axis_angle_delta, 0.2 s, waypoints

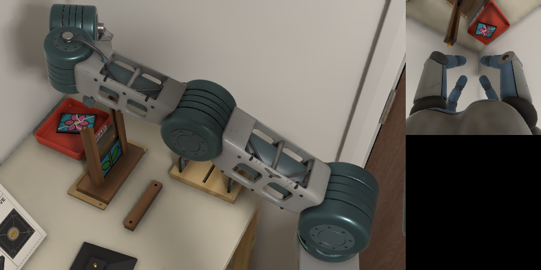R 732 -81 253, 44 -30 -85, 89 24 38, 49, tips 0 -34 157, 34 0 157, 0 34 157, -34 0 157. Base. Camera -13 368 1064, 43 -46 -77, -72 -69 1

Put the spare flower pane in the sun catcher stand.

position: -4.6 -2.6 1.3; rotation: 0.00 0.05 1.00 8.1; gripper: 4.6; thumb: 0.0 0.2 0.0; index: -0.2 0.0 0.0; middle: 0.0 -0.2 0.0; ring: 0.3 0.0 0.0
base: 0.0 0.0 0.0
